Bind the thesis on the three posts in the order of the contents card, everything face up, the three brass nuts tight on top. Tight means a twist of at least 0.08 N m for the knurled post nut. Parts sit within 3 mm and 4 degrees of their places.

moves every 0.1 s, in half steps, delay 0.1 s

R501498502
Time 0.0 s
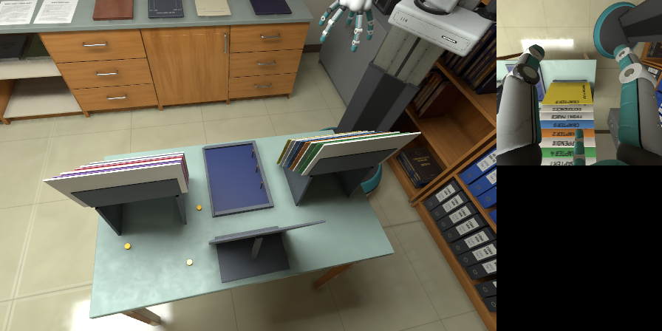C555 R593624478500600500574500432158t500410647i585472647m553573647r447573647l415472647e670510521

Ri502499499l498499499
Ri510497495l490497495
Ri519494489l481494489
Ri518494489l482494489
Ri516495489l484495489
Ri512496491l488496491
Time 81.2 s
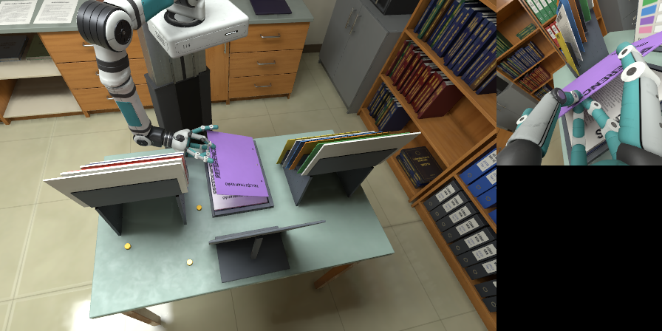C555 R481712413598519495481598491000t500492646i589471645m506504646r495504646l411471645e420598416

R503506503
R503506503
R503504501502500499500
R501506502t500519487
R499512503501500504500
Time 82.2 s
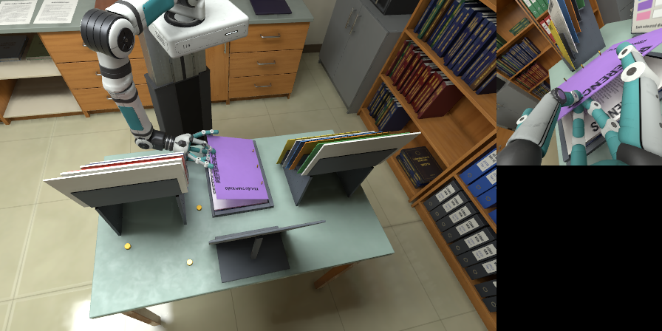C555 R481721413597526495474596494000t500492646i589471645m506505646r495504647l411471645e420604416

R496536501502500512500
R498530501501500510500
R499518503t500518488m486484485
R499506503501500502500
hold
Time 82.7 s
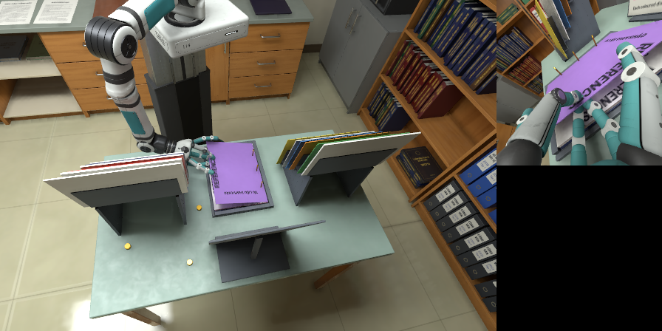C555 R480729413595532496468595496000t500493646i589471645m506505646r495505647l411471645e421607416

R501498502
R501498502499502503500
R501502502501502508500
R499506503502500514500
R499506503502500518500
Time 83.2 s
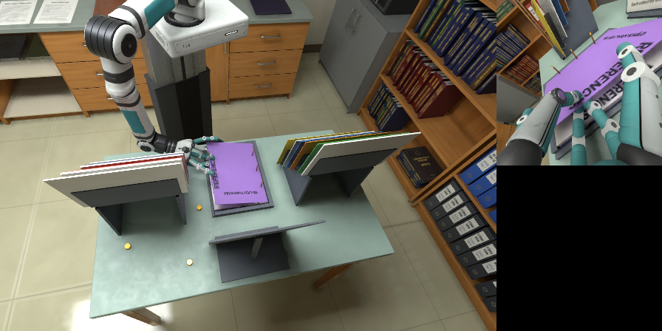C555 R480730413593537495463593497000t500493646i589471645m505505646r495505647l411471645e422605415

R498508501502502520500t500517489
R501508502503502522500
R501508502502500520500
R501508502502500518500
R499508503501500516500t500512493m489486489r512486488
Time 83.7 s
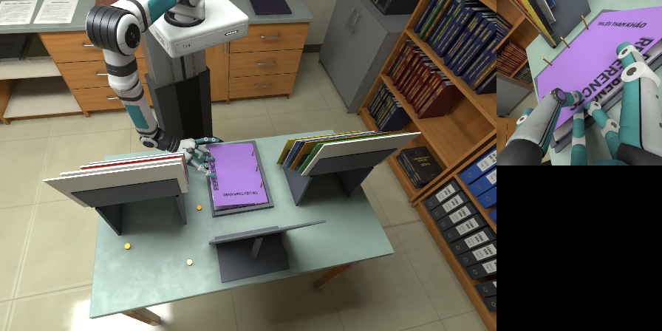C555 R480733413584553496447585499000t500493645i589471645m505506646r495506647l411471645e426598414

R499504503501500510500t500504498m496495497r504495497
Rt500499500m500500499r500499500
Rm500500499r500500499
Rt500499500r500499499
Rt500499500m500499499r500500499
Rt500496500i502500499m501501499r499501499l498499499
Rt500491500i509497495m504505498r496506499l491497495
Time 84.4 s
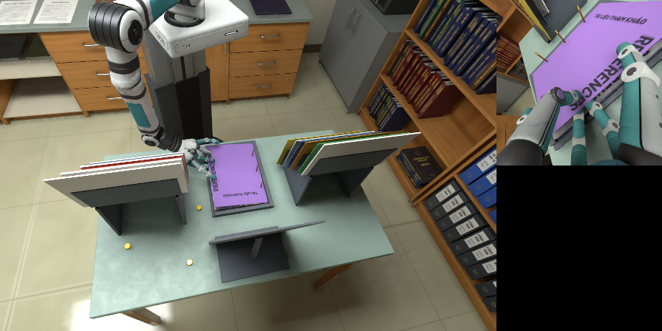C555 R480734413582557496443582500004t500491646i589471645m507508647r493508648l411471645e427596414

Rt500489501i516495491m504506499l487496493
Rt500494501i516495490m504506500r498504500l483495489
Rt500499500i512496492m502505500r499502499l486496490
Rt500502500i509497493m500502500r500501499l489497492
Ri506498495m499499500l494498496
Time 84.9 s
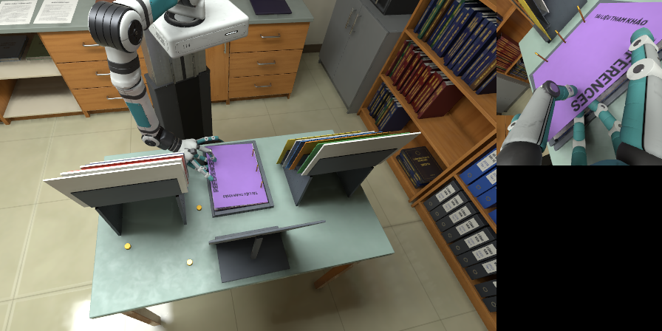C555 R480734413582557496443582500020t500482646i606466635m511515646r490514647l394466635e427596414

Ri503499497m499498501l497499497
Rl499499499
R497498503i501499498
R485498511i503499497
R471498520i503499498r501500500
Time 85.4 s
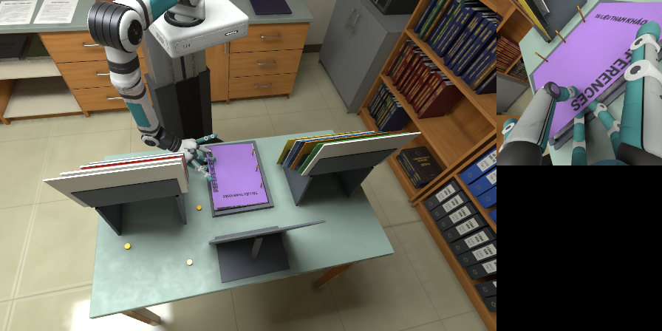C555 R479734413582557496443582500019t500483646i610464632m510514647r490514646l387463629e427596414

R462496525
R461494528r500499500
R468486523
R476476518501500502500i501500499
R487466513497498503500
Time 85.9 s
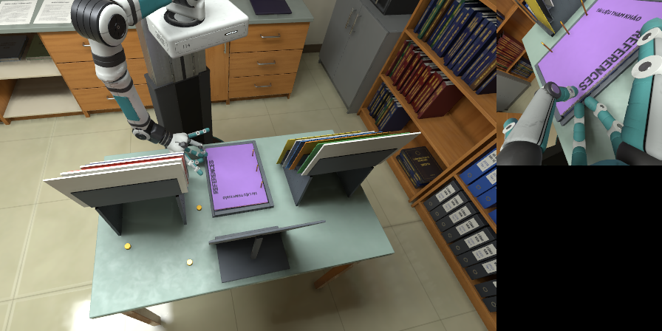C555 R469731420582557496443582500018t500483646i612463629m510514647r490514647l387463629e416593418

R494458508493494504500
R490458503488488508500
R483462499483482514500
R475462495480478517500
R472460492478476516500
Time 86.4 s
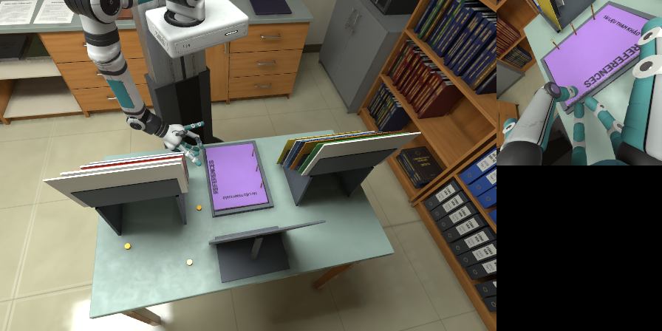C555 R465721420576565498436575483018t500483646i613463629m510514647r490514646l387463629e417578421

R469458489476476516500
R468458487476478518500
R468458485476478518500
R465458484476476518500
R465458482476476518500
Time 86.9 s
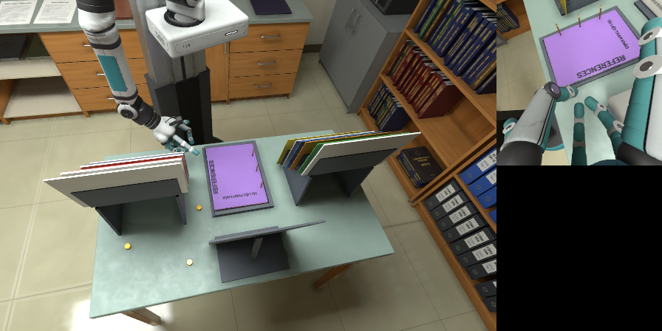C555 R456710416565576497432556453018t500483646i613463629m510514647r490514646l387463629e420561428

R464460480476476518500
R464460480478476518500
R463460478478476518500
R463460476476476518500
R463460476476476518500
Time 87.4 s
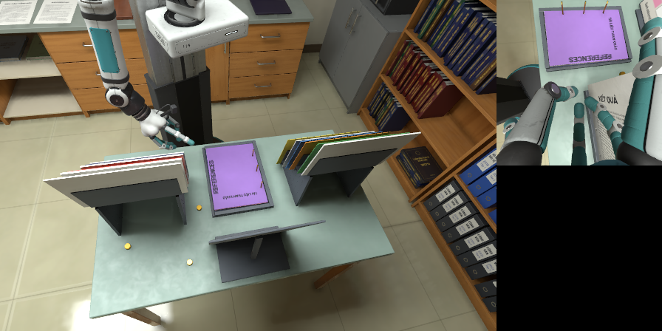C555 R446701410554584494437535431018t500483646i613463629m510514647r490514646l387463629e423550435

R464460474478476518500
R464462474478476518500
R464462472476476518500
R463462470476476518500
R464464467478476518500
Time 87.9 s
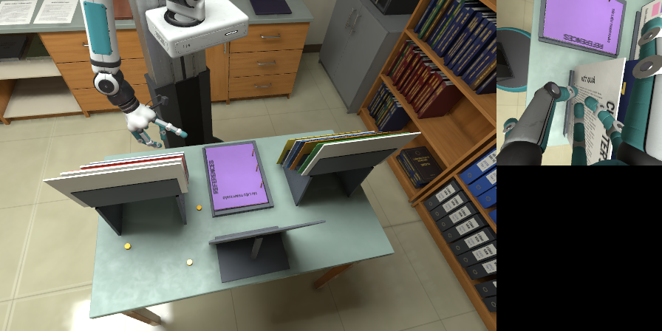C555 R436691403541590486451508413018t500483646i613463629m510514647r490514646l387463629e426540443

R464464466478476518500
R465464463479474519500
R464464461481474519500
R462466462481474519500
R462466462480476517500
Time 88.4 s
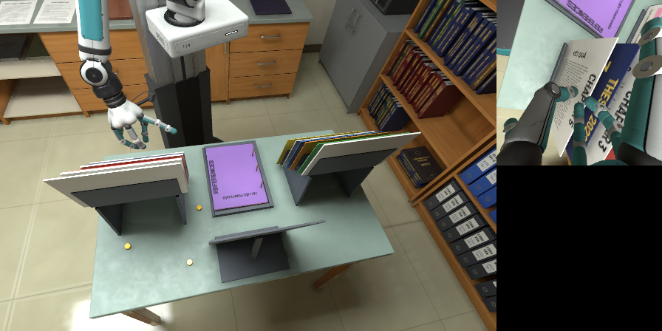C555 R425681392530593477474484405018t500483646i613463629m510514647r490514646l387463629e429534450

R462464462479474519500
R462462462479474519500
R463464464481474519500
R463466464483476518500
R472472471486482515500
